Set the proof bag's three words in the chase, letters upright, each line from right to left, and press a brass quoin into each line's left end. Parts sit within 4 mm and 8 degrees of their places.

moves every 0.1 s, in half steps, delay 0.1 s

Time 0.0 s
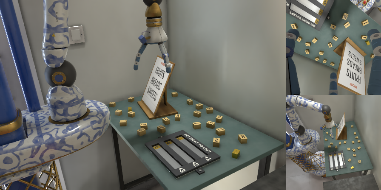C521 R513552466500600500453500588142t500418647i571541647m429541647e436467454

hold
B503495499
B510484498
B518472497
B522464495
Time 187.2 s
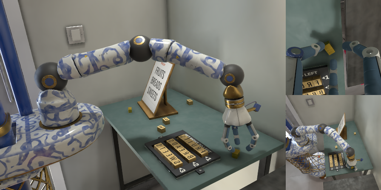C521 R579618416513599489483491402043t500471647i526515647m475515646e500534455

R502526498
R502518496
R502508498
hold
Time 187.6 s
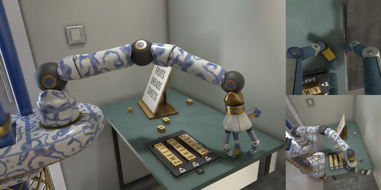C521 R580622415513599489483491402043t500471647i526515647m475515646e500536453

R500500500
hold
Rt500504499i497499500m502499500
Rt500506499i495498500m506496500
Rt500506500m504498501
Rt500505500i496497500m504498500
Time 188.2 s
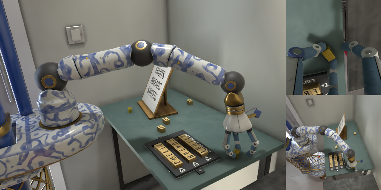C521 R580622415513599489483491402035t500475647i522513647m478513647e500536454

Rt500499500i496497500m499500500
Rt500502499i498499499m503497499
Rt500505498i495497498m507495497
hold
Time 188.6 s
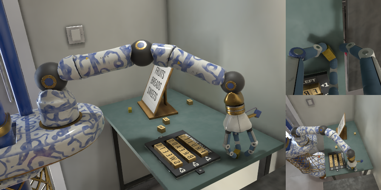C521 R580622415513599489483491402032t500476647i519511646m478513647e500536454

Rt500506498
R500492500
R500482500m504494498
R500468500500498500500
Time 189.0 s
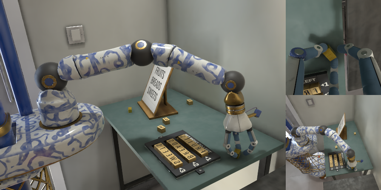C521 R580621415513599489483491402027t500477646i515509645m480514646e500536454

R498460500500496500500e496482508
R492456506500490502500
R485458511498480506500
R477466519498462510500
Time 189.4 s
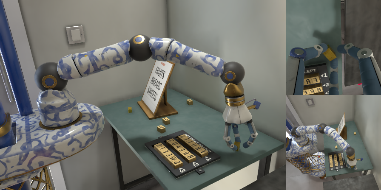C521 R579613416513599490488491401027t500477646i515509645m480514646e499532455

R467478524499446512500
R461486530499434514500
R454490534499428516500m504493498
R454492534501426516500
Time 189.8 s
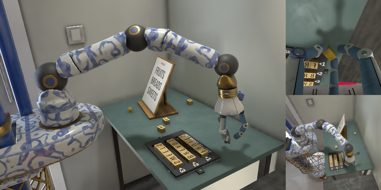C521 R570608422507599493537491407027t500477646i515509645m480514647e495521460

R454494534503426514500
R454496532503426514500
R454496534503424514500e483470511
R454496534505424512500e484470509
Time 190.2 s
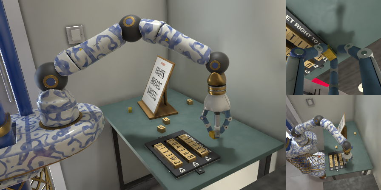C521 R560607430500600497581498441027t500477646i515509645m480513647e491513462

R454498536508424510500e484470505
R454500532510426510500
R454500534512426511500
R454502534512426511500
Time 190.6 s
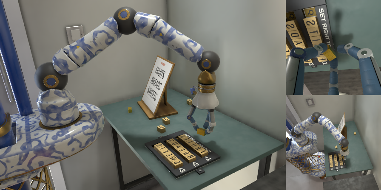C521 R550607437494600502600507493027t500477646i515509645m479513647e487506462

R454502534512426509500
R454504534514426507500
R454506534516426507500
R454508534516428507500
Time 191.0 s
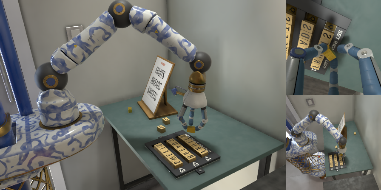C521 R540609445487599506588509547027t500477646i515509645m479513647e484501460

R458510532516430505500
R465512526516442503500e496492494
R473512521514456503500
R483512513508472502500
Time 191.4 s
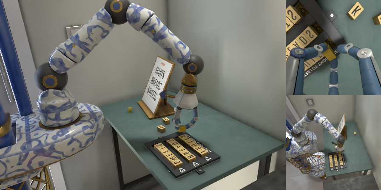C521 R532611451481598509560504580027t500477646i515509645m479513647e482498458

R492508506504486502500
hold
Rm504493498
hold
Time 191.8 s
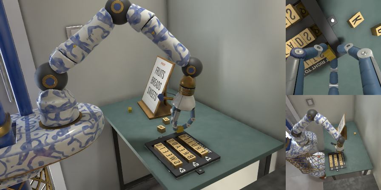C521 R531612452479597510555503584028t500477646i515509645m479513647e483499458

hold
R500514498498504498500
R500526498496506496500
R502528496496506496500
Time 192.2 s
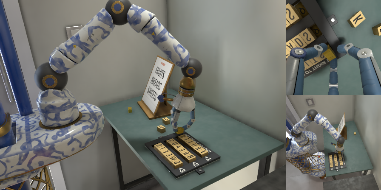C521 R531615451481598509556503582028t500477646i515509645m479513647e483500458

R502522496
R502514498500500498500
R504506500502500496500
R498502500504500490500
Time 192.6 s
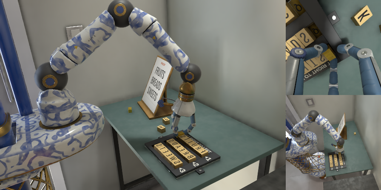C521 R531619451483598509558502582028t500477646i515509645m479513647e485501458

R494502498507500484500
R492502500509500484500
R494502500507500488500
R496504500504500492500
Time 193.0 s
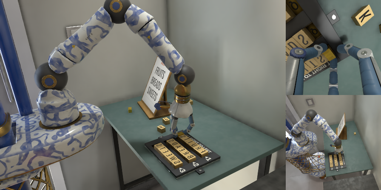C521 R530619451493599514557492582028t500477646i515509645m479513647e482497454

R498504500
R498502500500500500500
hold
hold
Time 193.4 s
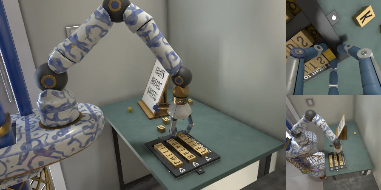C521 R530620451494599515557491582028t500477646i515509645m479513647e482496454

R500500500t500502500m503497499
Rt500501500m501500500
Rt500499500i501501500m499500500
Rt500498500i502501500m498501500
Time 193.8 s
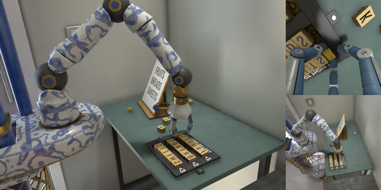C521 R530620451494599515557491582029t500476647i515509645m478514647e482496454

Rt500497499i503502500
Rt500497499i503502500m497501499
Rt500497500m496501500
Rt500499500i503502500m497501500
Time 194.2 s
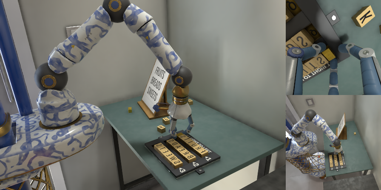C521 R530620451494599515557491582035t500472646i519511645m476515647e482496454

R500496500i504502501m499500500
R500488500
R500482500i503502501m501499500
R500480500496500498500i502501501
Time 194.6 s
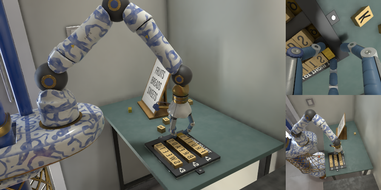C521 R530618451494599515557491582039t500472646i522513646m475515647e481495454

R500486500i502501501
R500492500
hold
hold
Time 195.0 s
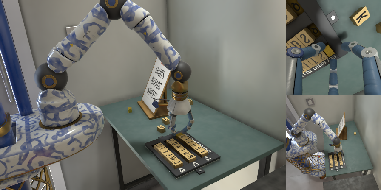C521 R530616451495599513557492582039t500472646i524514647m476514647e479494455

hold
R500500500498498500500t500504500i496498500m505497500
R502502498496498498500
R502502498494498498500t500504501i496497500m505497500
R500500498494498498500t500504501i496497500m505497500
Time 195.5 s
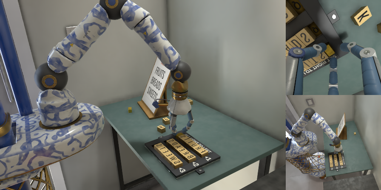C521 R531616450496599511556493583031t500476646i520512647m480512647e479494456

R500500498t500505500i496497500m505497500
R502500498496500498500t500506500i495498500m505497500
R502502496494500498500t500506500i495498500m505497500
R502502498494498498500t500505500i495498500m505497500
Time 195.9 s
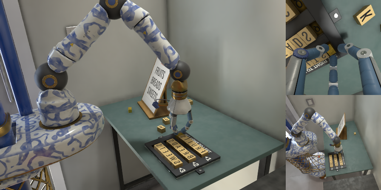C521 R531616450498600507555495583019t500483647i515509647m486508647e479494457

R500502498496498498500t500506500i495497500m505497500
R500500498496500498500t500506500i495497500m505497500
R502500498494500498500t500506500i495497500m505497500
R502500498494498498500t500506500i495497500m506497500
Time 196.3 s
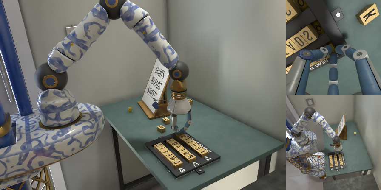C521 R531617449499600504555497584005t500490647i510506647m491505647e478494459

Rt500506499i495497499m505497499
R500500496496500498500i495497499
R502502498t500505498i494496497m507496496
R502504500
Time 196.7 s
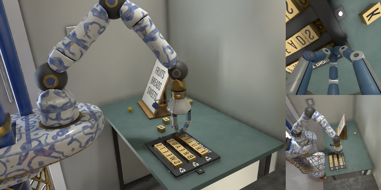C521 R532617449500600501554499584000t500493647i507504647m493504648e478494460

R500504500
R500506500
R498508500
R498512500t500509495i489494493m512493493
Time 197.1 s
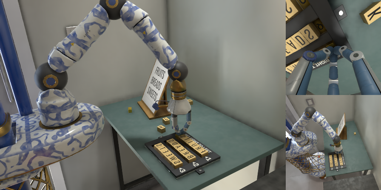C521 R532617449501600501554499584000t500493647i507504647m494504647e479494460

R500518502t500520488i476486482m525485481
R498520502t500528479i467481468m534479467
R498522502t500528479i466481467m535479466
R496524502i467481468
R496524502m534480467
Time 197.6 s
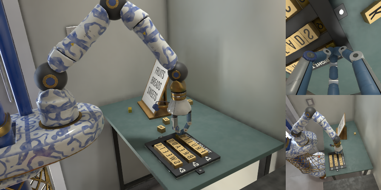C521 R532618449502600501554499584000t500495646i505503646m495504646e479495460

R496522502
R496514502
R496504502
R496502502
hold
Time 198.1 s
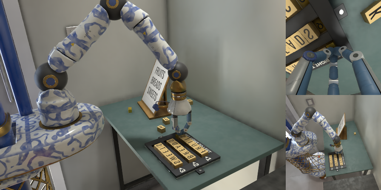C521 R532618449501600501554499584000t500495646i505503646m495504646e479494460

Rt500527480
hold
Rt500526481i468481469m533480468
R498496502t500516488i478487481m523486480
R496490504t500494497i501500495m499500495
Rt500478500i519510500m481510500
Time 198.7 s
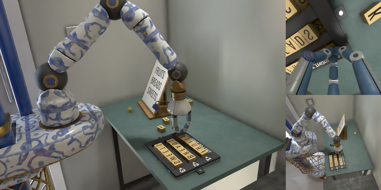C521 R532618449500600501554499584000t500495646i505503646m495503646e479494460

R498496502t500478501i520512501m479512501
R500500502t500482502i518510503
R498500504t500493501
R498500504i503502501m497502501
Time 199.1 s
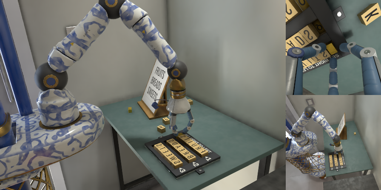C521 R531617450500600501554499584040t500471646i524513646m476514646e478493461

R498500504
hold
R498500502
R498500504
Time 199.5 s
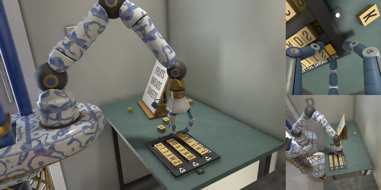C521 R531617450500600501554499584044t500470646i526515647m474515647e478493461

R498500504
R498498504
R498500502
R498508502
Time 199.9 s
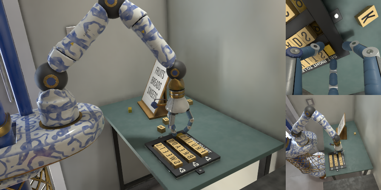C521 R530617451500600501554499584044t500470646i526515647m474515647e477493461

R500514500
R500516500
R500516500
R500510500
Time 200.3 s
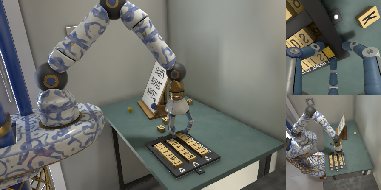C521 R530619451500600501554499584044t500470646i526515647m474515647e478494461

hold
hold
R500500500t500502500i497499500m503498500
Rt500508500i495498500m505497500
Rt500505500m505497500
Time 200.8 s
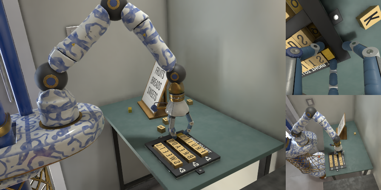C521 R530620451500600501554499584041t500471646i525514647m475514647e479495461

Rt500505500i495497500m505497500
R500500500t500499500i495497500m505497500
Rt500502499i499499499m503499499
Rt500506498i496497498m506496497
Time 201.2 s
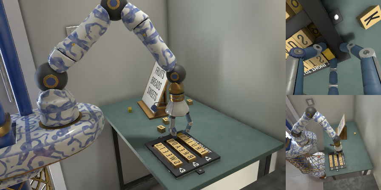C521 R530620451500600501554499584033t500475647i520512647m479512648e479495461

Rt500508497i495497497m508496496
Rt500505499i498499499m505497498
R500498500t500504499m504497498
R500496502m504496498
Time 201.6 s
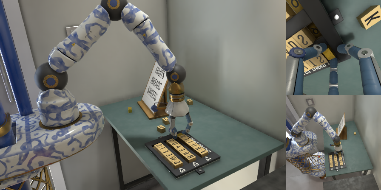C521 R530620451500600501554499584028t500476647i516509645m480513647e479495461

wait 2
Rt500505498i499499500m506495498
Rt500506497i498499499m506495497
Ri497498499m507494497
Rt500507497m508494496
Rt500506498m506495497
Rt500502499i501500500m502499499
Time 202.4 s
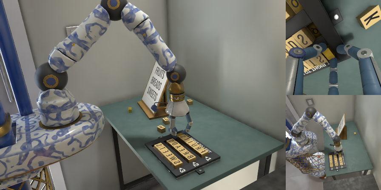C521 R530620451500600501554499584026t500475646i514508644m480512647e479495461

Rt500499500i502501500m499500500
Rt500499500i503502501m499501500
Rt500498500i503502501m498501500
Rt500498500i503502501m498501500
Rt500496500i504502500m496502500
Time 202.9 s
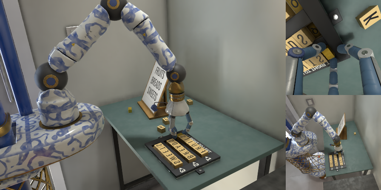C521 R530620451500600501554499584032t500473647i517509645m478513647e479495461

Rt500498500i505503501
Ri506504501
hold
R500498500i504502501
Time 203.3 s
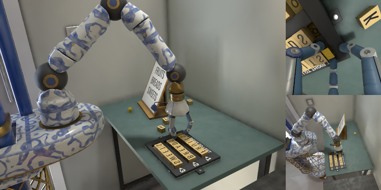C521 R530620451500600501554499584040t500470647i522513645m475515647e479495461

R500490500
R500480498i502501501
R498470498e484486507
R498460500
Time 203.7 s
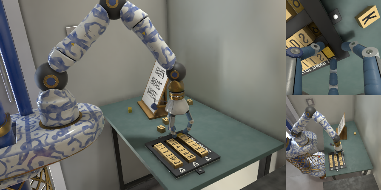C521 R530617451500600501554499584043t500470647i525514646m474515647e477493462

R500456502
R502460500
R502470500
R500482500
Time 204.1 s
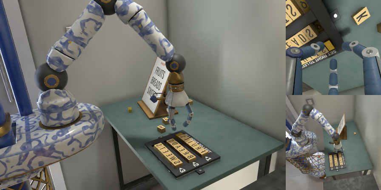C521 R530609451501600501554499584043t500470647i525514647m474515647e473489462

hold
hold
hold
B503501500
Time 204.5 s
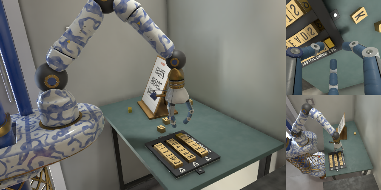C521 R530607451500600501554499584043t500470647i525514647m474515647e472489462

B511502500
B521505500
B528506500
B528506500
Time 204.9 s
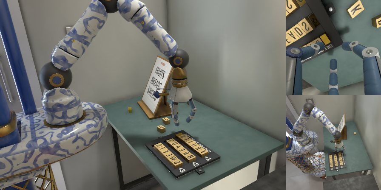C521 R536607456500600501554499584043t500470647i525514647m474515647e478489467

B523505500
B512503500
hold
hold
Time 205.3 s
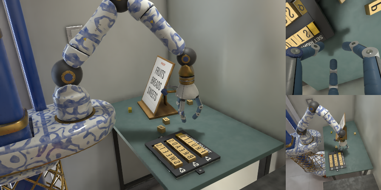C521 R541607460500600501554499584043t500470647i525514647m474515647e483489471

hold
hold
hold
R494498502500498500500
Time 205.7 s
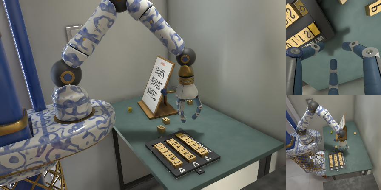C521 R541607460500600501554499584043t500470647i525514647m474515647e483489471

R486498507500494500500
R467498518500488500500
R446496532500480500500
R422492544500470500500
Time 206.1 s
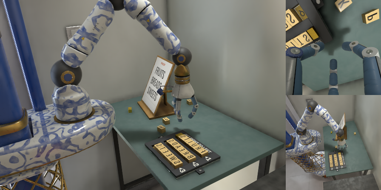C521 R534607464501600501547499588043t500470647i525514647m474515647e478485471

R403490556500462500500
R395490561500458500500
R393492563500458502500
R395494567498458502500
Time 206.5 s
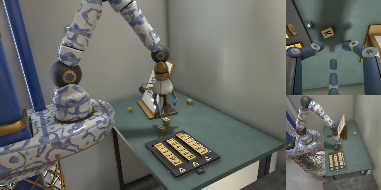C521 R513605476501600501519499598043t500470647i525514647m474515647e464476472

R397496571498456502500
R406500580500456502500
R416508588500456502500
R425514599500456502500
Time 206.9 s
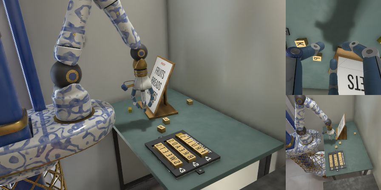C521 R492605493501600500486500599043t500470647i525514647m474515647e454473475

R431518603500454502500e482510549
R439522603502456502500e487516555
R443526599502458502500
R454526586502466500500
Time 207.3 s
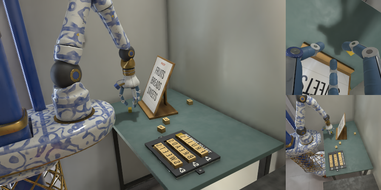C521 R480609512500600499459501591043t500470647i525514647m474515647e451475483

R465524566502474500500
R478518541502484502500
R489512520502492502500
hold
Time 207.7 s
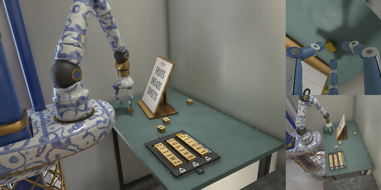C521 R473614524500600500444500583043t500470647i525514647m474515647e450480493

hold
R502500500500500500500
hold
hold
R500508500
